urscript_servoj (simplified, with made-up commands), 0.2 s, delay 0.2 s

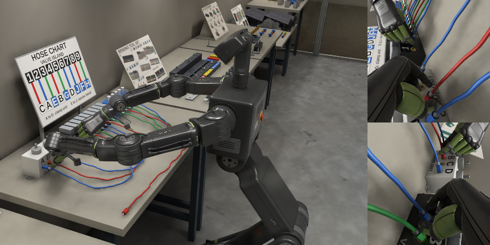R joints 82 1 -96 51 82 -27 -46, 674 113 901, 64 -1 -77, 5 100 3, 11, tips 15 29 125, 15 65 125, 6 43 74, -10 40 66, -21 39 59. L joints 80 46 -86 49 133 -58 -114, 655 332 899, 52 -3 -85, -1 100 -4, 11, tips 14 -28 124, 15 -66 125, 7 -44 74, -10 -40 66, -21 -39 59. Torso joints 393. Base. Camera -312 1544 1804, 31 -85 -43, -93 -36 5
right: servoj([1.4383, 0.0161, -1.6719, 0.8934, 1.4326, -0.4699, -0.8045])
right: rq_move(226)
right: set_thumb([0.015, 0.029, 0.125])
right: set_index([0.015, 0.065, 0.125])
right: set_middle([0.006, 0.043, 0.074])
right: set_ring([-0.010, 0.040, 0.066])
right: set_little([-0.021, 0.039, 0.059])
left: servoj([1.3928, 0.8044, -1.5057, 0.8488, 2.3183, -1.0104, -1.9899])
left: rq_move(225)
left: set_thumb([0.014, -0.028, 0.124])
left: set_index([0.015, -0.066, 0.125])
left: set_middle([0.007, -0.044, 0.074])
left: set_ring([-0.010, -0.040, 0.066])
left: set_little([-0.021, -0.039, 0.059])
set_torso([0.393])
set_base([0.000, 0.000, 0.0000])

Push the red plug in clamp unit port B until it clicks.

right: servoj([1.4370, 0.0174, -1.6713, 0.8935, 1.4335, -0.4686, -0.8067])
right: rq_move(219)
right: set_thumb([0.016, 0.026, 0.124])
right: set_middle([0.006, 0.044, 0.074])
right: set_little([-0.021, 0.040, 0.059])
left: servoj([1.3931, 0.8083, -1.5067, 0.8603, 2.3153, -1.0049, -1.9831])
left: rq_move(244)
left: set_thumb([0.014, -0.033, 0.124])
left: set_index([0.015, -0.061, 0.125])
left: set_middle([0.007, -0.044, 0.075])
left: set_ring([-0.010, -0.041, 0.066])
left: set_little([-0.022, -0.039, 0.059])
set_base([0.000, 0.000, -0.0002])
